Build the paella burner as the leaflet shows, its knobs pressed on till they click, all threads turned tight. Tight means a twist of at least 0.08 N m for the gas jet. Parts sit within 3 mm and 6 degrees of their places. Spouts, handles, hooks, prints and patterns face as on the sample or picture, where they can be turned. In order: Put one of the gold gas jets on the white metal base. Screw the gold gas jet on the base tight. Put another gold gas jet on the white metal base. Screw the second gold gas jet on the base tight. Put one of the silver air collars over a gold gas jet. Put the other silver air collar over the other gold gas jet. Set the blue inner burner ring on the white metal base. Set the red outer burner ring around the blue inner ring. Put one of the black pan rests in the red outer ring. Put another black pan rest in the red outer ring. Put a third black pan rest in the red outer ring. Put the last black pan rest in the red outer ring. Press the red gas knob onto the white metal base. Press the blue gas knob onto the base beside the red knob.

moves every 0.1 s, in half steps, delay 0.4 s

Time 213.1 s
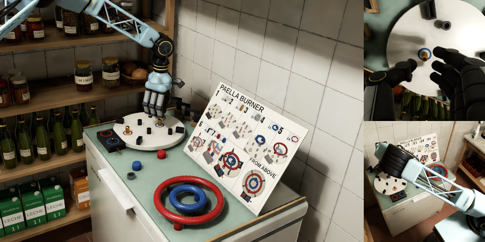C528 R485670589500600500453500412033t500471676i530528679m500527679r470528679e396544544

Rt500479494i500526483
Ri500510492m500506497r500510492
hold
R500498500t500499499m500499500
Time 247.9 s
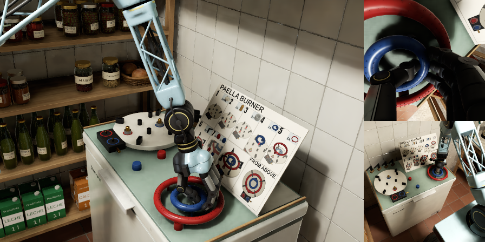C528 R525683469530595490590469471015t500481675i530513677m500519678r470512677e452514482

R500488500
R500478500
R500470500
R497460503
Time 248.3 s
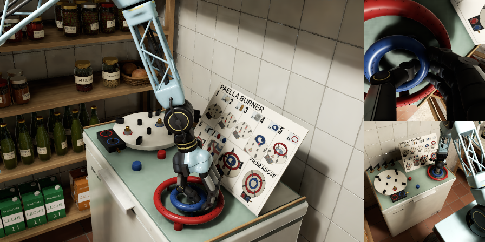C528 R525683469530595490590469471015t500481675i530512677m500519678r470512677e452514482

R493454511
R490452526
R485456538500502502500
R480464557
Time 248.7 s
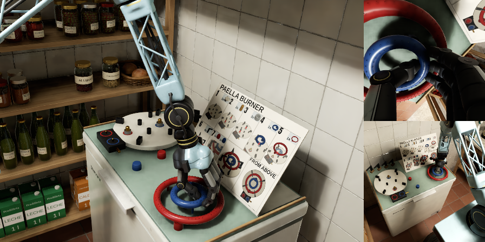C528 R525678470530595490590468471015t500481675i530512677m500519678r470512677e449511483

R473470570500504502500
R470478585
R465482595500504500500
R464486600500506500500
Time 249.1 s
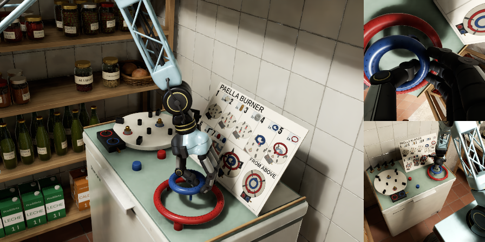C528 R522669477530595490590469470015t500481675i530512677m500519678r470512677e440506488

R464486600
R462490600500504502500
R464492600500504502500
R464494600502506500500
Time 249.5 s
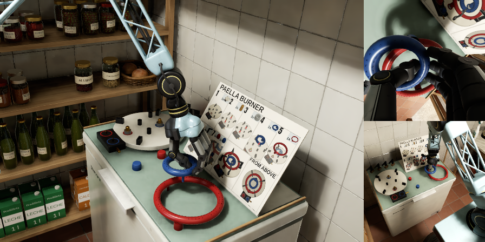C528 R516666495530595489589469468015t500481675i530512677m500519678r470512677e427506503

R464494600
R463496598500504500500
R462498600500504500500
R464500602500506500500
